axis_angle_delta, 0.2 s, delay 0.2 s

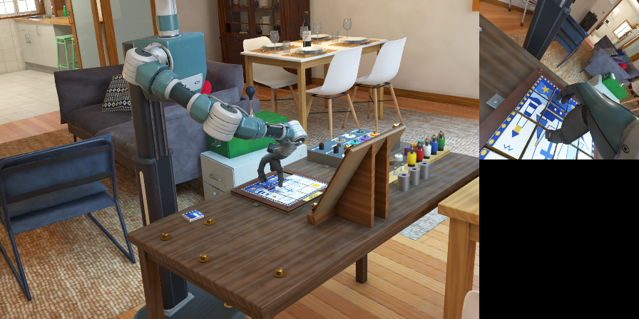R 345 144 827, 1 0 -100, -98 19 -1, 66, tips 16 6 125, 24 87 125, 7 87 126, -10 41 58, -22 42 53. Base. Camera 1354 -1438 1605, -55 76 -34, 82 56 -7

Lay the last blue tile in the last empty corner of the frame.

position: -4.0 -8.5 1.4; rotation: 0.04 0.06 -1.00 3.6; gripper: 7.0; thumb: -0.1 -0.1 0.0; index: 0.0 0.2 0.0; middle: 0.0 0.3 0.0; ring: 0.0 0.0 0.5; little: 0.1 -0.2 0.5
base: 0.0 0.0 0.0
